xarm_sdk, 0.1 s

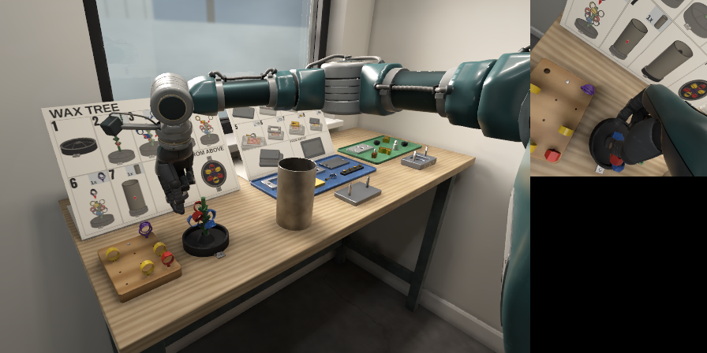R 616 -32 95, -38 9 -92, 86 -34 -39, 8, tips 15 30 125, 15 63 126, 6 43 74, -10 40 65, -22 40 59. Camera 142 303 414, 55 -73 -41, -79 -61 2
arm.set_servo_cartesian([615.6, -31.9, 95.0, -157.1, 2.8, 69.5])
arm.set_gripper_position(73)
arm.move_thumb(14.9, 29.9, 124.6)
arm.move_index(15.5, 62.8, 125.5)
arm.move_middle(6.2, 43.5, 74.1)
arm.move_ring(-10.0, 40.0, 65.1)
arm.move_little(-21.9, 39.6, 59.1)

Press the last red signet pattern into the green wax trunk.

arm.set_servo_cartesian([599.6, -7.2, 90.7, -165.6, 1.5, 68.7])
arm.move_thumb(14.8, 30.1, 124.6)
arm.move_index(15.3, 62.6, 125.5)
arm.move_middle(6.3, 43.6, 73.8)
arm.move_ring(-10.0, 40.0, 66.2)
arm.move_little(-21.0, 38.6, 60.0)
